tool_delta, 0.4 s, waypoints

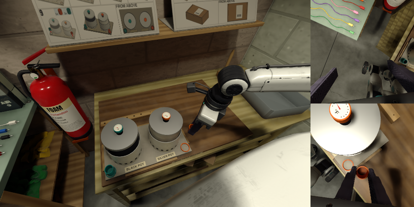R 155 456 289, -15 98 9, 48 0 88, 30. L -447 171 13, 0 100 0, 63 0 78, 128. Base. Head -26 47. Camera 1329, 0 73 68, 100 0 0

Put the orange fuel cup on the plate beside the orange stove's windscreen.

R493452546501500494495 L501500500 B500500500
